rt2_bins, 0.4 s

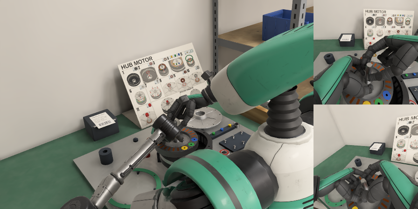R 483 -33 179, -13 73 -67, 98 18 0, 29, tips 15 24 124, 24 68 126, 6 69 125, -10 40 66, -21 39 60. L 479 -27 133, 11 -61 -79, -99 -17 0, 33, tips 15 -23 125, 24 -71 125, 6 -71 125, -10 -40 66, -21 -39 60. Base. Camera -276 483 742, 76 -45 -46, -55 -83 -9

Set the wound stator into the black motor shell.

0 128 127 127 128 130 130 216 128 134 128 128 121 128 128 121 128 128 128 128 128 128 128 128 128 127 128 128 128 205 128 122 128 128 134 128 128 135 128 128 128 128 128 128 128 128 128 128
